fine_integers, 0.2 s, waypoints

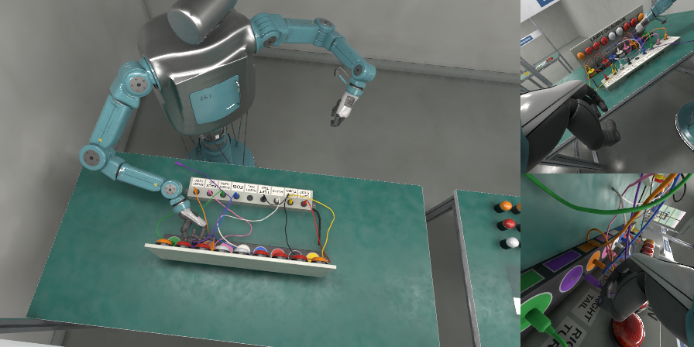R 546 -318 97, 72 -56 -41, 56 82 -15, 0, tips 19 39 107, 20 51 108, 7 45 62. L 371 401 189, -17 -20 -97, -77 64 0, 10, tips 18 -29 106, 18 -65 107, 6 -44 74. Base. Camera 867 -257 1293, -35 23 -91, 49 87 3
54575,-31829,9689,5078,19687,-5287,0,1907,3930,10730,1969,5130,10833,685,4534,6201,37139,40052,18898,12241,-26285,1607,1015,1767,-2930,10645,1777,-6502,10735,637,-4387,7425,0,0,0

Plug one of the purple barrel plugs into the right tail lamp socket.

54665,-31788,9395,4791,19072,-5687,0,1905,5289,9915,2127,3986,10043,685,4522,6193,37139,40050,18899,12241,-26286,1604,986,1761,-2909,10595,1779,-6478,10730,636,-4395,7443,2,5,-3
